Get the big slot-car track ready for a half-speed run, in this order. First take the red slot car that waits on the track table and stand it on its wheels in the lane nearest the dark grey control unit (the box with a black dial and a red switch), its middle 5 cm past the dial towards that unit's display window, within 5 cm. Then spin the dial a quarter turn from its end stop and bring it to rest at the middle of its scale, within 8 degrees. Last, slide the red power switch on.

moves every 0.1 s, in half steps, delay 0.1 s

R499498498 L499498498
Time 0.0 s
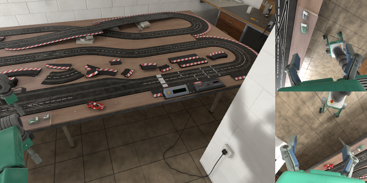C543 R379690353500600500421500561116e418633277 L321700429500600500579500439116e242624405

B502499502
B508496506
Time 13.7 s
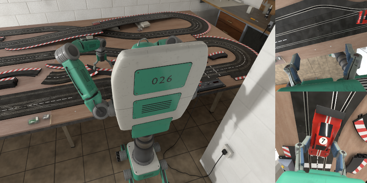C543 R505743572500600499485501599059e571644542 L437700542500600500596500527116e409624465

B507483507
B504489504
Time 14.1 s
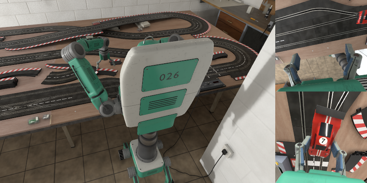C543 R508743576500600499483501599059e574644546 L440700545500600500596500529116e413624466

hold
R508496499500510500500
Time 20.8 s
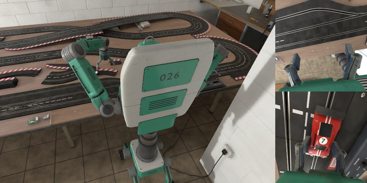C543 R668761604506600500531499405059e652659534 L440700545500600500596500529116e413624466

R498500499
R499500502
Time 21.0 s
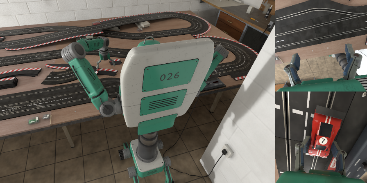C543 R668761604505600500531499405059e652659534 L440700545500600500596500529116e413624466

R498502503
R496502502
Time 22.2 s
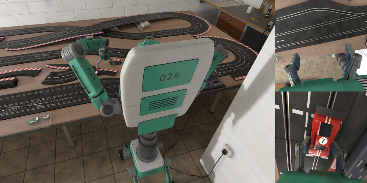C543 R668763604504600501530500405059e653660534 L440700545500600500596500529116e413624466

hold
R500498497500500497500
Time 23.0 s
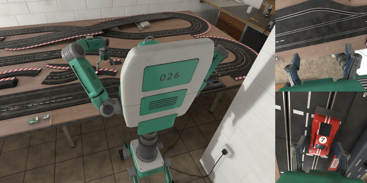C543 R668759604505600501530500405080e653658533 L440700545500600500596500529116e413624466

R499432484500500500464
R501436458e505456461
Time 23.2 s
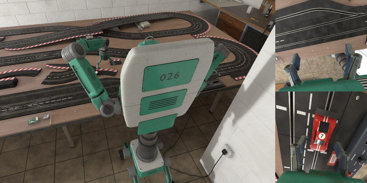C543 R668752603505600502530500405080e653654529 L440700545500600500596500529116e413624466

R505450431499500502500e511452446
R508472413e517458438
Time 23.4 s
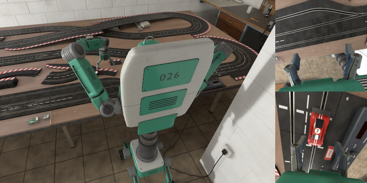C543 R669747596504600502530500405077e654648523 L440700545500600500596500529116e413624466

R508490406498502503500e517466438
R508500403498502503500e512468441
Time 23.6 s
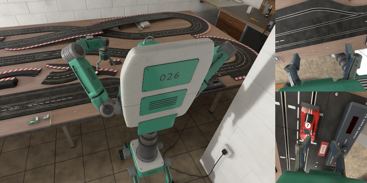C543 R670746586503600502530501405044e656643515 L440700545500600500596500529116e412624466

R508500406498500503500e489460459
R506498419498500503500e469456481
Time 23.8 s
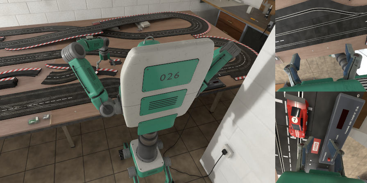C543 R671746576502600501530501405044e655638510 L440700545500600500596500529116e413624466

R504496435498502503500e466464495
R502496454e476476499
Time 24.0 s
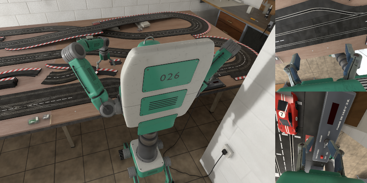C543 R671746568501600501529501404044e651634508 L440700545500600500596500529116e413624467

R503498470499500502500e485488504
R502498484
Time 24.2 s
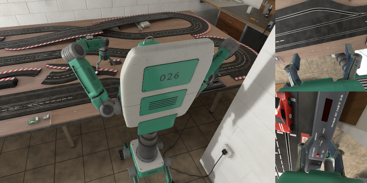C543 R672746565500600501529501404044e650632508 L440700545500600500596500529116e413624467

R499498494
hold
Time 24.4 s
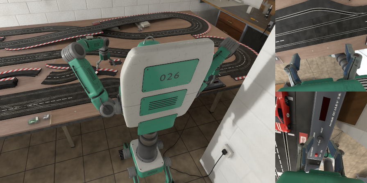C543 R672747565500600500529500404044e649632508 L440700545500600500596500529116e413624467

hold
R495506496
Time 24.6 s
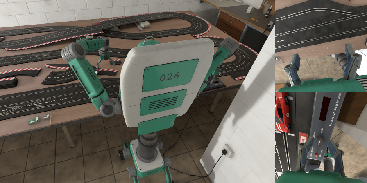C543 R672747565500600500529500404044e649632508 L440700545500600500596500529116e413624467

R491518496
R491526496
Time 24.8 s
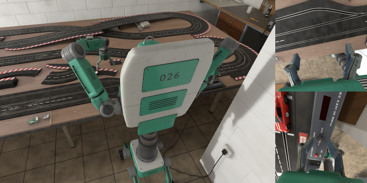C543 R671749564500600500529500404044e650633509 L440700545500600500596500529116e413624467

R495526496
R497520498
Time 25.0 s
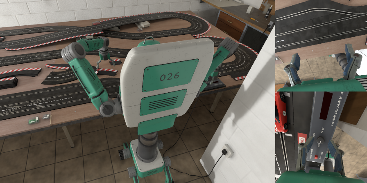C543 R671752564500600500529500404044e650634511 L440700545500600500596500529116e413624467

R497514498
hold
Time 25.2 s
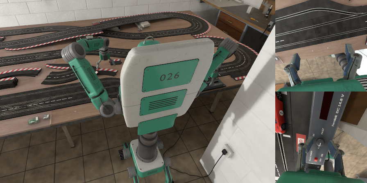C543 R670754564500600500529500404044e651635512 L440700545500600500596500529116e413624467

R498498496
R500496497500500500475
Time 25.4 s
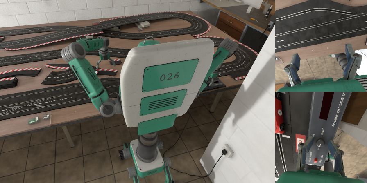C543 R670755564500600500529500404044e651635512 L440700545500600500596500529116e413624467

hold
hold
hold
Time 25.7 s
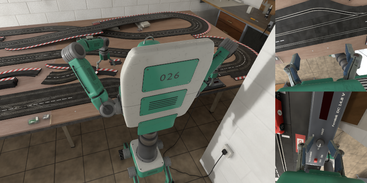C543 R670755564500600500529500404043e651635512 L440700545500600500596500529116e413624467

hold
hold
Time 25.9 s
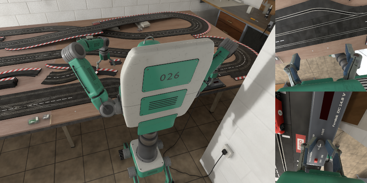C543 R670755565500600500529500404025e651635512 L440700545500600500596500529116e413624467

R499496494500504500500
R499496494500524500492
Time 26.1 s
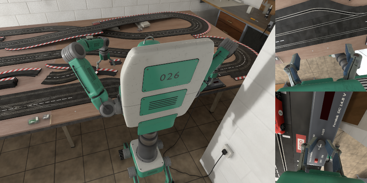C543 R670755565500600500529500404025e651635512 L440700545500600500596500529116e413624467

R499496494500548500500
R499496494500570500500e483496520
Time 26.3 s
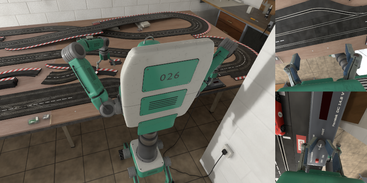C543 R670755565500600500517500401025e649635514 L440700545500600500596500529116e413624467

R499496494500588500500e490500513
R499496494500600500500e499502504
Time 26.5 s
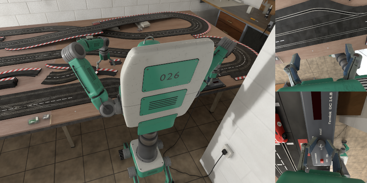C543 R670755565500600500488500401025e648634515 L440700545500600500596500529116e413624467

R499496494500604500500e500504503
R499496494500600500500e504504501
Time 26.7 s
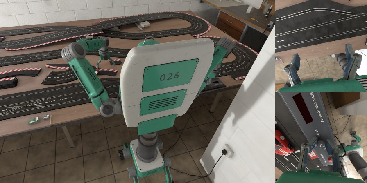C543 R670755565500600500451500413025e647634515 L440700545500600500596500529116e413624467

R499496494499594502500e503504502
R499496494499580502500e502504504
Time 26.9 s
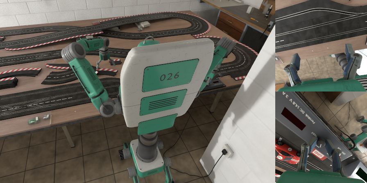C543 R670755565500600500423500436025e648634515 L440700545500600500596500529116e413624467

R499496494500564500511
R499496494500538500500
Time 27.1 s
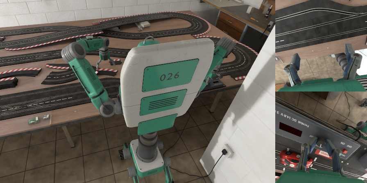C543 R670755565500600501408500461025e647634515 L440700545500600500596500529116e413624467

hold
R500494497
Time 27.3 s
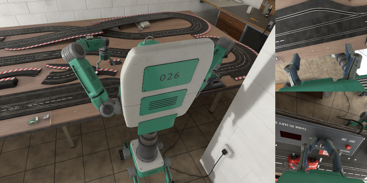C543 R670755564500600500404500471036e646634516 L440700545500600500596500529116e413624467

hold
R498496499500500500500
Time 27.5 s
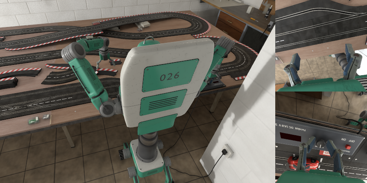C543 R670755564500600500404500471036e646634516 L440700545500600500596500529116e413624467

hold
hold
R500484497
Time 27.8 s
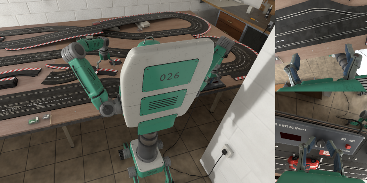C543 R670755564500600500404500471036e646634516 L440700545500600500596500529116e413624467

R498470496
R489460494
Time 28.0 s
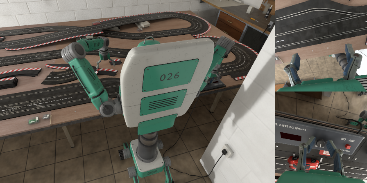C543 R670753564500600500404500471036e645632514 L440700545500600500596500529116e413624467

R478460493
R461474488
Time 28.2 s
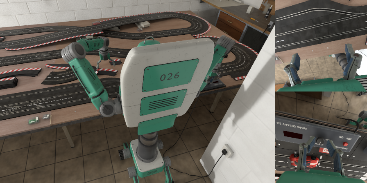C543 R669749564500600500404500471036e643629512 L440700545500600500596500529116e413624467

R446490482
R442498481
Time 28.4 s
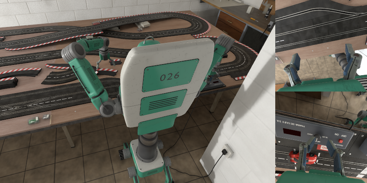C543 R664747562500600500404500471036e640627512 L440700545500600500596500529116e413624467

R442500481
R448508483
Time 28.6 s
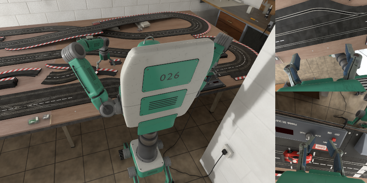C543 R658747561500600500404500471036e636625512 L440700545500600500596500529116e413624467

R458518486499500502500
R476526492
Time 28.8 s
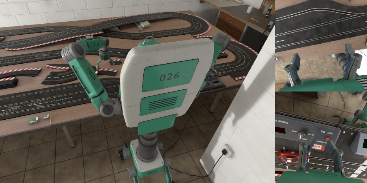C543 R652749559500600500404500471036e634625514 L440700545500600500596500529116e413624467

R491528496
R498520496500500500500
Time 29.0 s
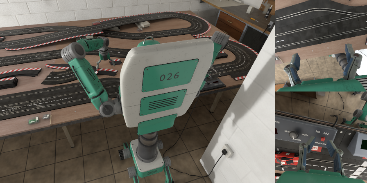C543 R650752558500600500404500471036e635626516 L440700545500600500596500529116e413624467

R500512497
R503504500
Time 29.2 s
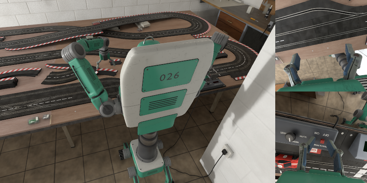C543 R650755558500600499404500471036e635627518 L440700545500600500596500529116e413624467

R509498502
R512496501
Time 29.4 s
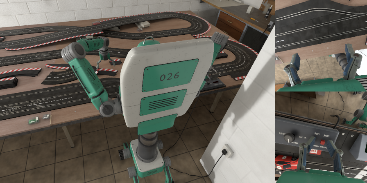C543 R651755559500600499404500471036e636628518 L440700545500600500596500529116e413624467

R513496502
R513496502
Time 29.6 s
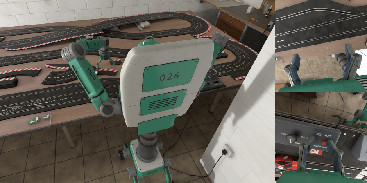C543 R652755559500600499404500471036e637628518 L440700545500600500596500529116e413624467

R513496502
hold
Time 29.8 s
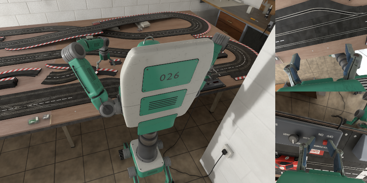C543 R654755560500600499404500471036e638629518 L440700545500600500596500529116e413624467

hold
hold
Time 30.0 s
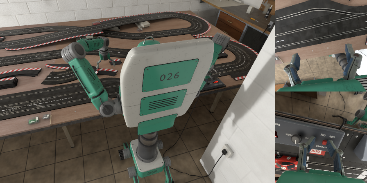C543 R655755560500600499404500471036e638629518 L440700545500600500596500529116e413624467

R497482498
R495468496500500500540
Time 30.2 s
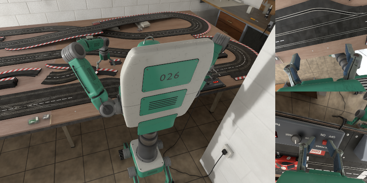C543 R654755560500600499404500471036e637628517 L440700545500600500596500529116e413624467

R489452502500500500540
R481438508500500500540
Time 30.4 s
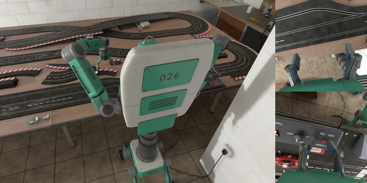C543 R654751560500600499404500471036e636625514 L440700545500600500596500529116e413624467

R473428522500500500540
R467424530500500500537
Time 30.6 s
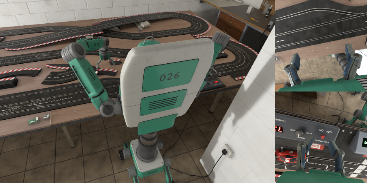C543 R652744561500600500404500471072e632622511 L440700545500600500596500529116e413624467

R467430530
R471440525
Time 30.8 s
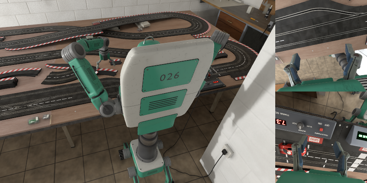C543 R648736565500600500404500471085e628619509 L440700545500600500596500529116e413624467

R478456519e494492491
R485470514e499498494
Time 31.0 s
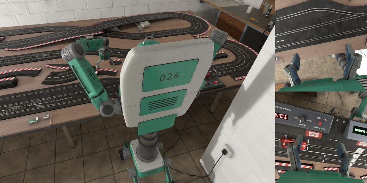C543 R645730568500600499404500471095e627618508 L440700545500600500596500529116e413624467

R494484505
R497492500
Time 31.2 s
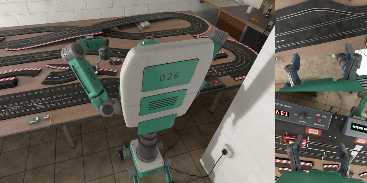C543 R644728569500600499404500471095e627618507 L440700545500600500596500529116e413624467

hold
hold
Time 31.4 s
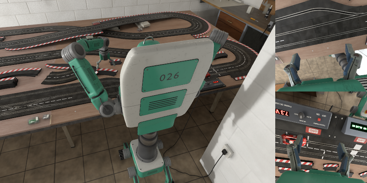C543 R644728570500600499404500471095e627618507 L440700545500600500596500529116e413624467

hold
hold
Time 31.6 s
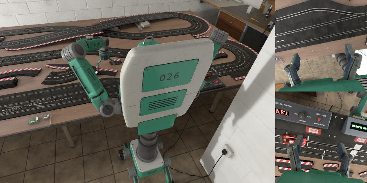C543 R644728570500600499404500471095e627618507 L440700545500600500596500529116e413624467

hold
hold
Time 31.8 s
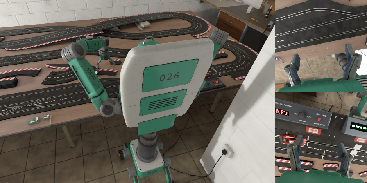C543 R644728570500600499404500471095e627618507 L440700545500600500596500529116e413624467

hold
hold
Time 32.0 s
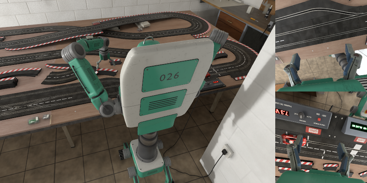C543 R644728570500600499404500471095e627618507 L440700545500600500596500529116e413624467

hold
hold
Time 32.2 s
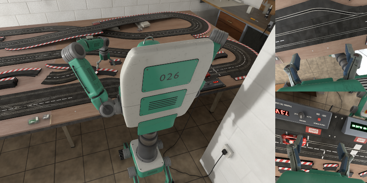C543 R644728570500600499404500471095e627618507 L440700545500600500596500529116e413624467

hold
hold
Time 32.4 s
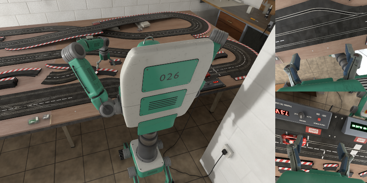C543 R644728570500600499404500471095e627618507 L440700545500600500596500529116e413624467

hold
hold
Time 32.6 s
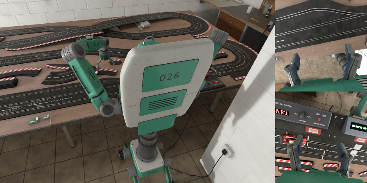C543 R644728570500600499404500471095e627618507 L440700545500600500596500529116e413624467

hold
hold
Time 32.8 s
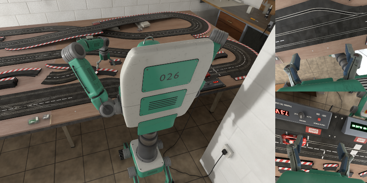C543 R644728570500600499404500471095e627618507 L440700545500600500596500529116e413624467

done
